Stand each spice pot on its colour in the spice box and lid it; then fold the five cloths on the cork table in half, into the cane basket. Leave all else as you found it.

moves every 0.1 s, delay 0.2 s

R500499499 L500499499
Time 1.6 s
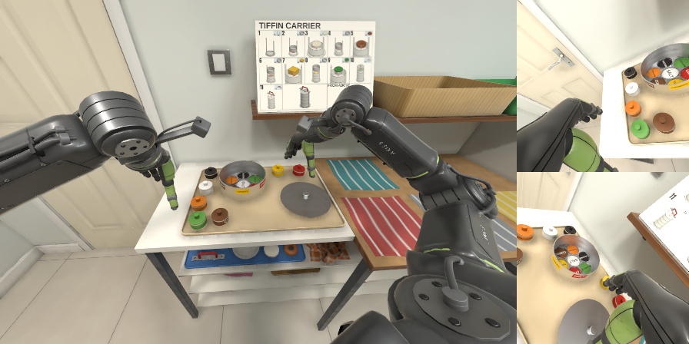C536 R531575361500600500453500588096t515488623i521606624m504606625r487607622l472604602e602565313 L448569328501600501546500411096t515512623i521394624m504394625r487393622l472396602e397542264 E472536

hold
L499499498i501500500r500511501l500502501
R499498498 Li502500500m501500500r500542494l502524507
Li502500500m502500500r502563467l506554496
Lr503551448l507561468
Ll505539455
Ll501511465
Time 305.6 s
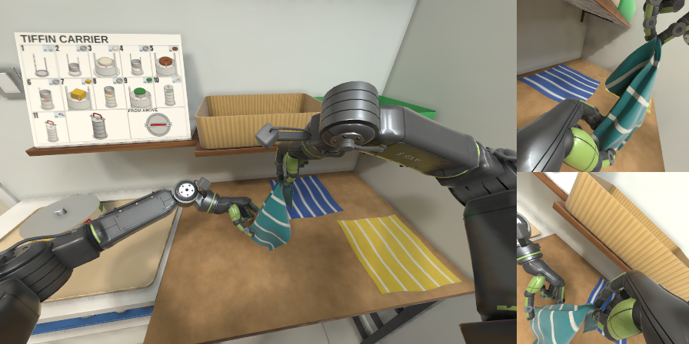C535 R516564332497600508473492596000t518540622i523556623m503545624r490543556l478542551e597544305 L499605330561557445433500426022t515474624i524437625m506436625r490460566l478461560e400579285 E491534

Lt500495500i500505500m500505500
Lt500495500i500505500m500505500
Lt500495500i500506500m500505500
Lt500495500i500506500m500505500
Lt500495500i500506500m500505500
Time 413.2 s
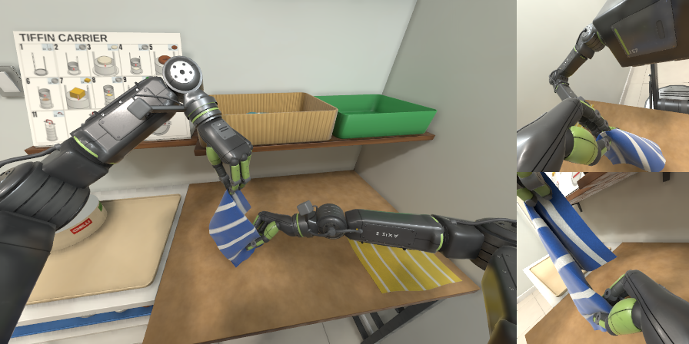C535 R493607317429556457448500585000t515538625i524548625m505548626r490543556l478542551e612571292 L485559323502600501417501555000t517456622i523443625m506447624r490457556l478458551e415545296 E491534

R505497500502502497500 L498499499500491499500
R505497500502502496500 L498500499501491499500
R506496501503501496500e503493498 L498500499501490499500
R506496501503501496500e503492498 L497500499500489499500
R507496501503502495500 L497500499500489499500
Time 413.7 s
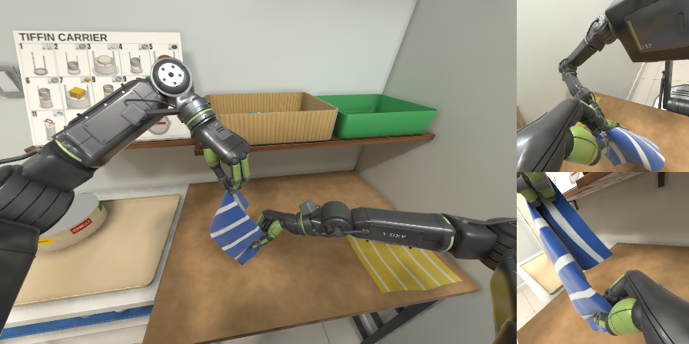C535 R496606318432562461450500587000t515538625i524548625m505548626r490543556l478542551e613569291 L485560323503600502409502541000t517456622i523443625m506447624r490457556l478458551e410546294 E491534

R508496501503502495500 L498501499501488499500
R508495501503502495500 L498501499501487499500
R509494501503502495500 L498500499501487498500
R509493501504502494500 L497500500501486498500e488497492
R510493502504502494500 L497500499500485499500
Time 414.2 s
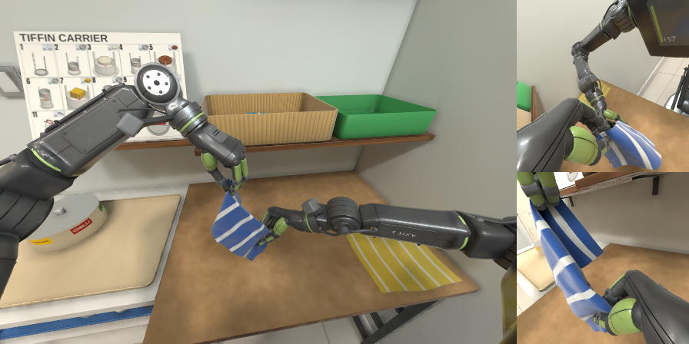C535 R501605320436570467453499588000t515538625i524548625m505548626r490543556l478542551e616566289 L484561323504600504402503519000t517456622i523443625m506447624r490457556l478458551e404547290 E491534

R510492502504502494500 L497500499501485499500
R510492502503502494500 L497500499501485498500
R511491503504502494500 L497501499501484498500
R511490503504503494500 L498501500501484498500
R511489502504503493500 L498500500501483498500
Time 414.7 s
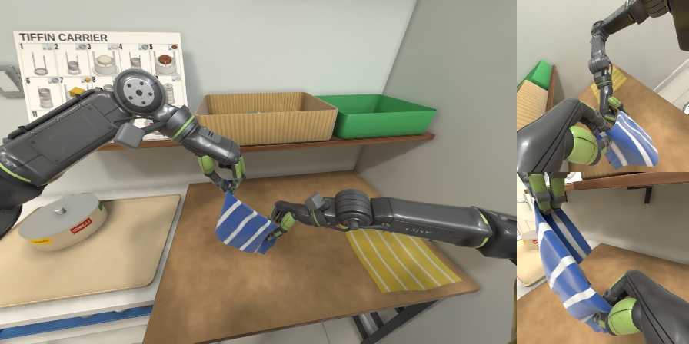C534 R507601322443579475457498590000t515538625i524548625m505548626r490543556l478542551e618562286 L483561324506600506401506490000t517456622i523443625m506447624r490457556l478458551e397545285 E491534

R511488502504502493500 L497500499501483499500m500506497e490492490
R511487503504502493500 L497501499501483499500
R510487503504503493500 L497500499501483498500
R510487503504503493500 L497501500501483498500t500489496
R509486503505502493500 L497500500501483499500
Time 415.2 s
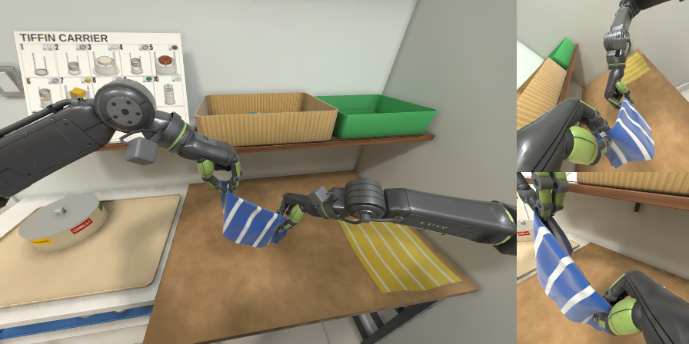C534 R514596325453587484461495592000t515538625i524548625m505548626r490543556l478542551e619559284 L482562324506599509409509459000t517456622i523443625m506447624r490457556l478458551e392542280 E491534

R508486503505502494500 L498501499500483499500i499509497
R507486503504503494500 L498501499500483498500m499507497
R507487503504503493500 L498500499501484498500
R506487502504502493500 L497500500501484499500e500489496
R505487502504502494500 L497500500501484499500
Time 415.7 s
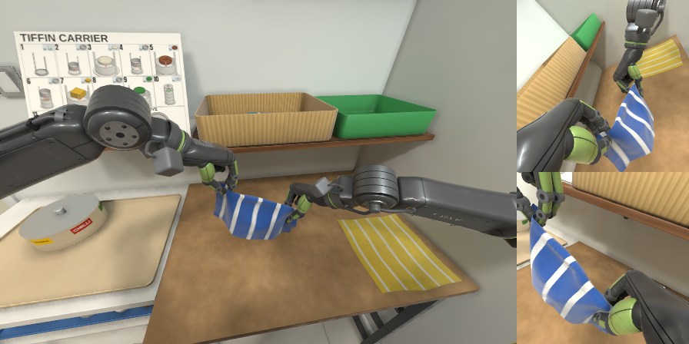C534 R520589328465594495465492593000t515538625i524548625m505548626r490543556l478542551e619555285 L480563325506599512429513431000t517456622i524443625m506448624r490457556l478458551e390539278 E491534

R504487501503502494500 L498500499501485499500
R504487502503502494500 L498501499501486499500t500488495
R503488502504502495500e495490504 L498500499500486499500
R502490501504502495500 L498500499500487499500
R502490501503502495500 L499500499501488499500
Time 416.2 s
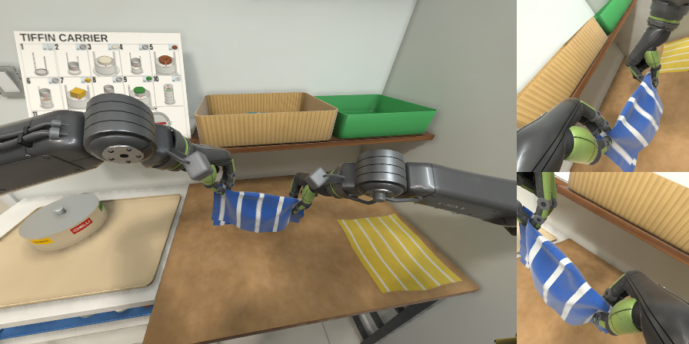C534 R523583329474597502468489594000t515538625i524548625m505548626r490543556l478542551e617551287 L479564325504599515449515415000t517456622i524443625m505448624r490457556l478458551e392534277 E491534

R502491501503502496500 L499500499501489499500
R501491501503502496500 L498500499500489499500
R501492500502502496500 L498500499500489499500
R500492500502502496500 L498500499501490500500
R500492500502501496500 L499500499501491500500
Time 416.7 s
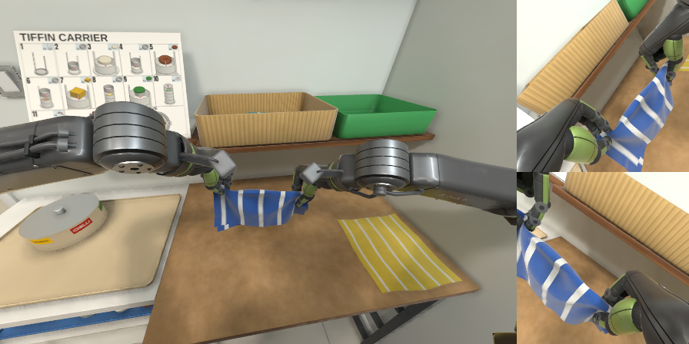C534 R524578331483598509470486595000t515538625i524548625m505548626r490543556l478542551e615547289 L479564325503599516470516406000t517456622i524443625m505448624r490457556l478458551e395531279 E491534

R500493501502501496500 L499500499500492499500
R500494500502501497500 L498500499500493499500
R500494500502501497500 L498499499501493500500
R500495500502501497500 L499499499501493500500
R499495500502501498500 L499500499500493499500e505495502
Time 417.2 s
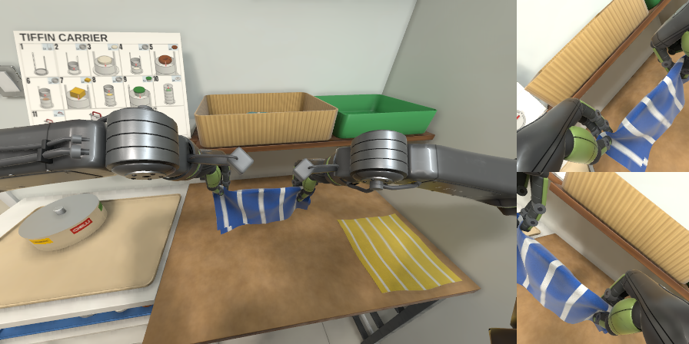C534 R525575332489599513472485595000t515538625i524549625m505548626r490543556l478542551e612544292 L478565325502599517486517403000t517456622i524443625m505448624r490457556l478458551e398529280 E491534

R499495500502501498500 L499500500500494499500
R500495500502501497500 L499499499500494500500
R500496499 L499499499500495500500
R500497499501501499500 L499499499500497500500
hold
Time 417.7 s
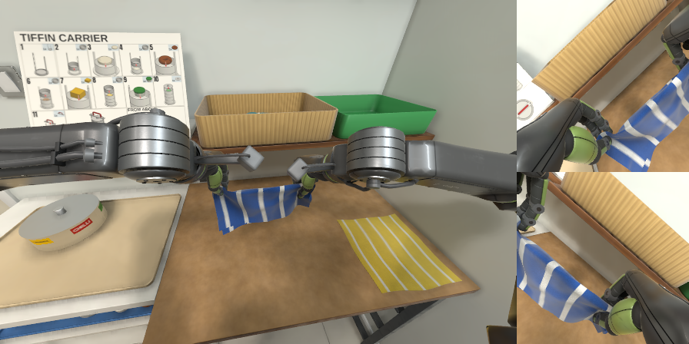C534 R526573332494599516473483595000t515538625i524549625m505548626r490543556l478542551e611543293 L478565326500598518498518402000t517456622i524443625m505448624r490457556l478458551e401527282 E491534

hold
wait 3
R499496499 L499497499
R499490499e500491500 L499491499e500490499
R499483499e500483500 L499483499e500482499
R499477499e500479500 L500477499e500479500
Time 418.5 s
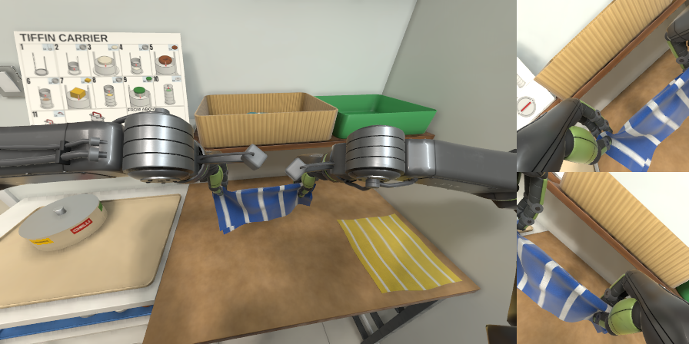C535 R525572333495598517473483595000t515538625i524549625m505548626r490543556l478542551e610541293 L478565326500598517499517402000t517456622i524443625m505448624r490457556l478458551e401526281 E491534

R499475498e500478500 L500475498e500479500
R500475499e500478500 L499475498e500479499
R500477499e500480500 L499478499e500480500
R499480498e500481500 L499480499e500481500
R499481498e500481500 L500481499e500481500
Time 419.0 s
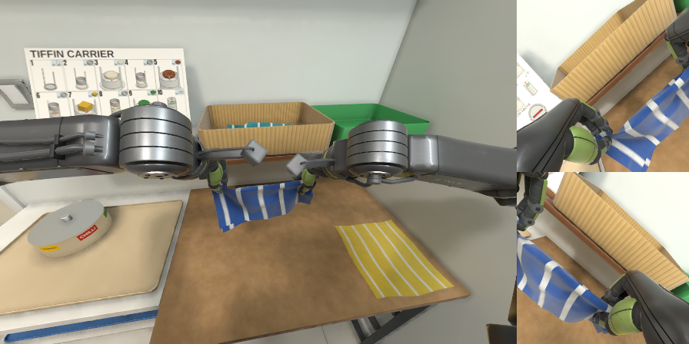C534 R526571333495598517473482595000t515538625i524549625m505548626r490543556l478542551e610540293 L478563326500598517499517402000t517456622i524443625m505448624r490457556l478458551e401525281 E491534

R499481499e500482500 L499481499e500482500
R500482499e500483500 L499482498e499483500
R500482499e500483500 L499482498e499483500
R499481498e500482500 L500481499e500482501
R499480498e500481501 L500480499e500481501
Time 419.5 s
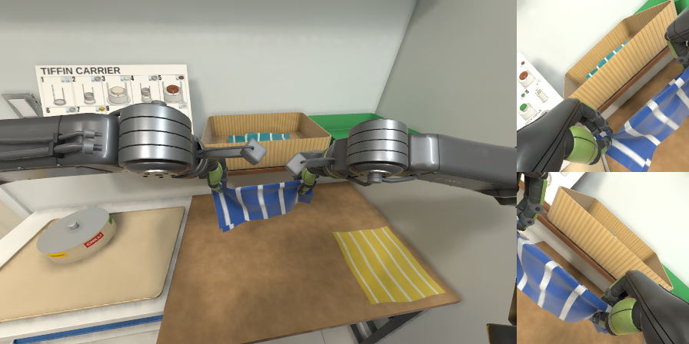C535 R526571332495598517473482595000t515538625i524549625m505548626r490543556l478542551e610540293 L478563325500598517499517402000t517456622i524443625m505448624r490457556l478458551e401525281 E491534

R499480499e500480500 L499480499e500480500
R500483499e500482500 L499483498e499482500
R500489499e501487500 L499489498e499487501
hold
hold
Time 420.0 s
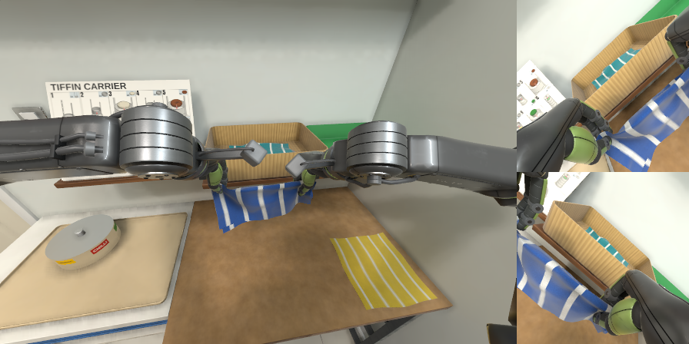C535 R526572332495598517473482595000t515538625i524549625m505548626r490543556l478542551e611541293 L478564325500598517499517402000t517456622i524443625m505448624r490457556l478458551e401525281 E491534

R499499498
hold
hold
hold
hold
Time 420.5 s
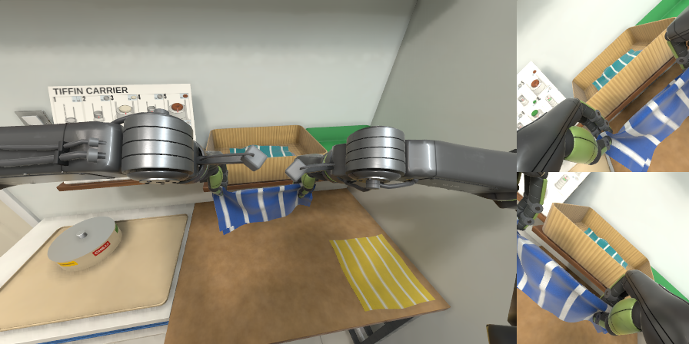C535 R526573332495598517473482595000t515538625i524549625m505548626r490543556l478542551e611542293 L478565325500598517499517402000t517456622i524443625m505448624r490457556l478458551e401526281 E491534

R501491500501500500500 L501492500502500500500
R502484501503500501500 L502484501504500500500
R503481501504500501500 L502480501504500500500
R503481501504499501500 L502480501504499500500
R503480503504500501500 L502480502504499499500
R503480504504500501500 L503479503504500499500
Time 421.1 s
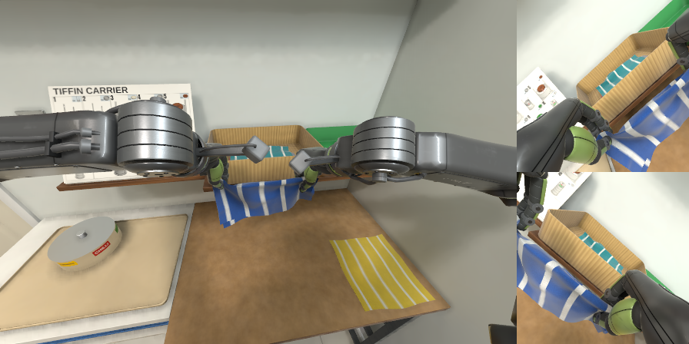C535 R527567333494598521473478594000t515538625i524549625m505548626r490543556l478542551e612541291 L479559326500598522499522402000t517456622i524443625m505448624r490457556l478458551e402523281 E491534

R503480505504500500500 L503479505503500500500
R504480507503500500500 L503479506503500500500
R504479508503500501500 L504478507503500500500
R505478509504500501500 L505477509504500500500
R506478510504500501500 L505476510504500500500e508490499
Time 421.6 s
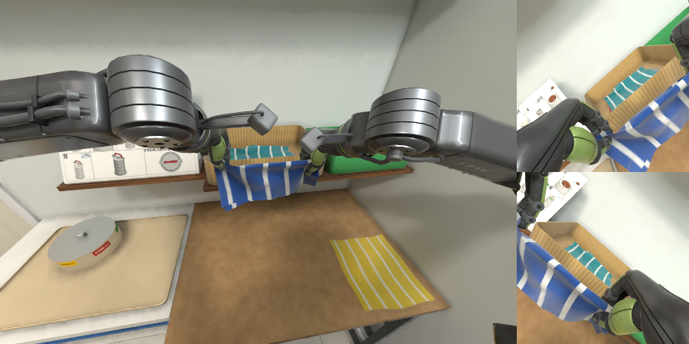C535 R529556337492596527473472592000t515538625i524549625m505548626r490543556l478542551e612539290 L481548330501596528500528404000t517456622i524443625m505448624r490457556l478458551e405519280 E491534

R505477510503500501500 L505476510504500500500e509489498
R505477510503500501500 L505475510503500500500
R505478512504500501500 L504475511503500500500
R504481515 L503477513504500500500
R501484518502500500500 L502481515504500500500
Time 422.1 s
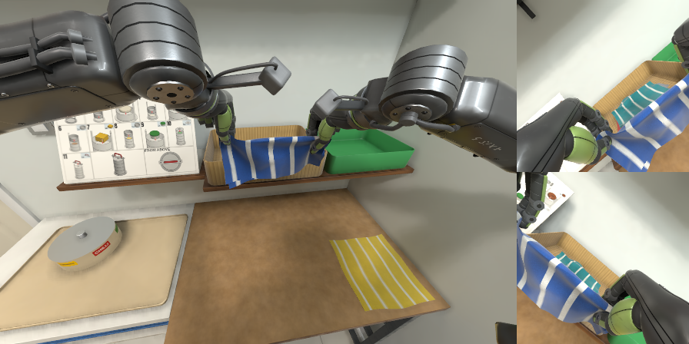C535 R532544344490594533474466590000t515538625i524549625m505548626r490543556l478542551e612537289 L484535336500594534500534406000t517456622i524443625m505448624r490457556l478458551e410514280 E491534

R499489521501500500500 L500485519
R497495524499500500500 L498490523500500499500
R496498526e489496510 L496496526498500499500
R495499526499500499500 L496498527498500500500
R496499525499500499500 L495499526499500500500
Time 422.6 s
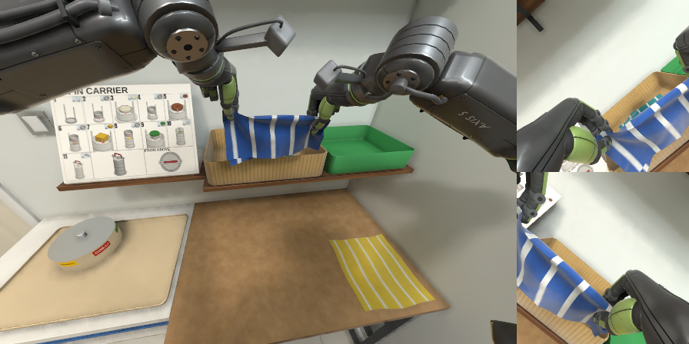C535 R532539356490594534474465590000t515538625i524549625m505548626r490543556l478542551e607535294 L485527348501593536500536407000t517456622i524443625m505448624r490457556l478458551e415514283 E491534

R496500524499500499500 L495499524499500500500
R496500521499500500500 L495499523499500500500e510503506
R496502519499500500500 L496501521499500500500e511502506
R497506515498501499500 L496504517498500500500
R497509511498501499500 L497508513498500500500
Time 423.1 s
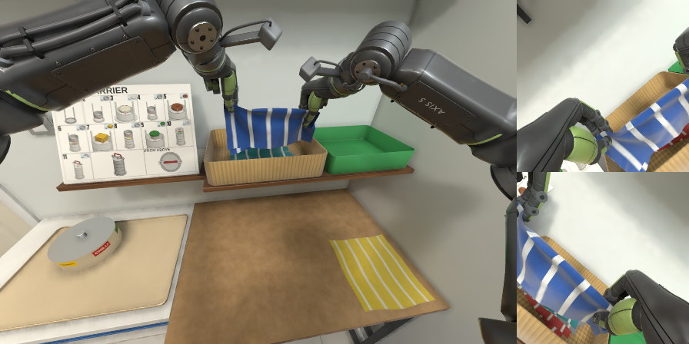C535 R530540370491595531473468591000t515538625i524549625m505548626r490543556l478542551e601535299 L483527362500594533500533406000t517456622i524443625m505448624r490457556l478458551e420516286 E491534

R498512507498500499500 L497511509498500500500
R498514504 L498514506498500500500
R498516502498500500500 L499516503498500500500
R499517501498500499500 L499517501498500500500
R499517501498500499500 L499517500498500499500
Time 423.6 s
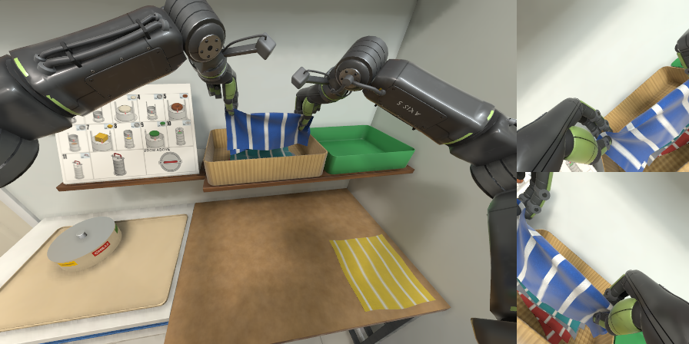C535 R529548375492596526473473592000t515538625i524549625m505548626r490543556l478542551e599537301 L482535369500596528500528404000t517456622i524443625m505448624r490457556l478458551e422520289 E491534

R499514500498500500500 L498516500498500499500
R499508499 L498509500
L499502499499500500500
hold
hold
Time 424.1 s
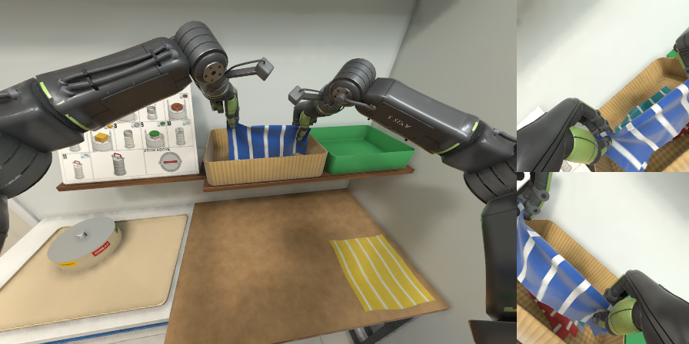C535 R529554376493597524473475593000t515538625i524549625m505548626r490543556l478542551e600540301 L482541369501597525500525403000t517456622i524443625m505448624r490457556l478458551e421524290 E491534

R499498499
hold
R498499499500500499500 L498499499
hold
R499498498500500500500 L498498498
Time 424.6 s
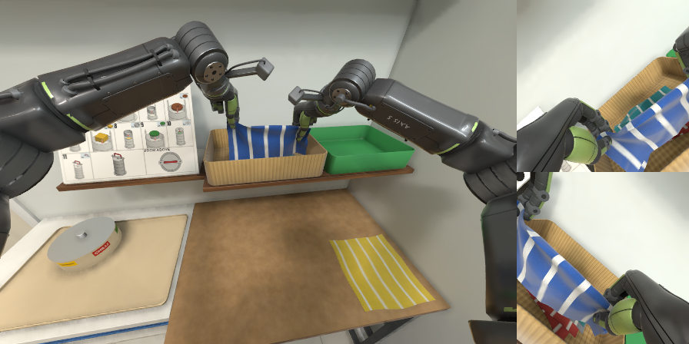C535 R529554376493597524473475593000t515538625i524549625m505548626r490543556l478542551e600540302 L482541369501597525500525403000t517456622i524443625m505448624r490457556l478458551e421524290 E491534

hold
hold
hold
hold
R499501500498500499500 L498502500
R498504502495500499500 L498505502
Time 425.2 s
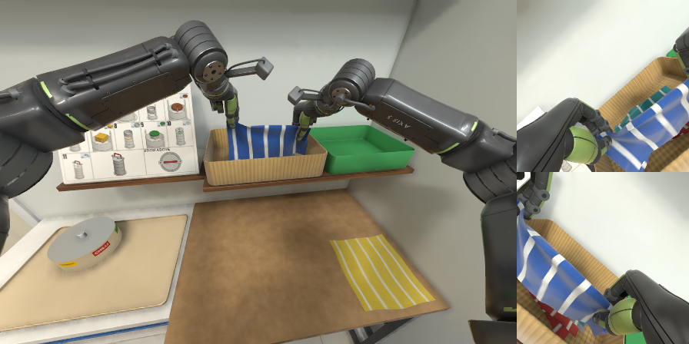C535 R529554376493597523473476593000t515538625i524549625m505548626r490543556l478542551e600540302 L482541369501597525500525403000t517456622i524443625m505448624r490457556l478458551e421523290 E491534

R498505502494500498500 L498506503499500500500
R498505502494500498500 L498506503
R498505503494500498500 L499506503
R498505503494500498500 L499506504499500500500
R499505504494500498500 L498507505
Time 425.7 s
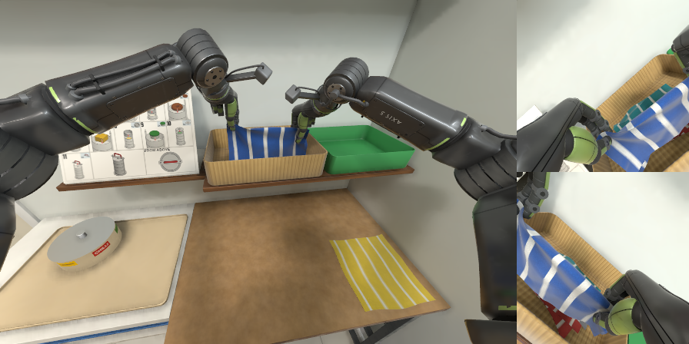C535 R529557377496599514473485595000t515538625i524549625m505548626r490543556l478542551e595539304 L481544371501597524500524403000t517456622i524443625m505448624r490457556l478458551e421525291 E491534

R498505504494500498500 L498507505499500500500
R498506504493500498500 L498508506e504502502
R498505505494500498500 L498509507499500500500
R498505505495500499500 L497508508
R498506505497500499500 L498509509
